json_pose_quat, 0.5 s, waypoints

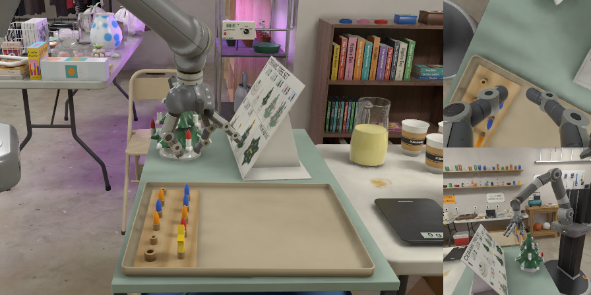R 556 -86 124, 4 17 -99, 99 9 6, 26, tips 0 -26 176, 30 125 157, 0 24 179, -30 124 157. Base. Camera 193 -1164 555, 36 86 -36, 93 -38 2
{"arm": {"position": [0.556, -0.086, 0.124], "rotation": [0.041, -0.671, -0.736, -0.076], "gripper": 0.026, "thumb": [0.000, -0.026, 0.176], "index": [0.030, 0.125, 0.157], "middle": [0.000, 0.024, 0.179], "ring": [-0.030, 0.124, 0.157]}, "base": [0.000, 0.000, 0.000]}

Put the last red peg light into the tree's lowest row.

{"arm": {"position": [0.483, -0.271, 0.100], "rotation": [-0.038, -0.626, -0.779, -0.004], "gripper": 0.027, "ring": [-0.030, 0.124, 0.158]}}
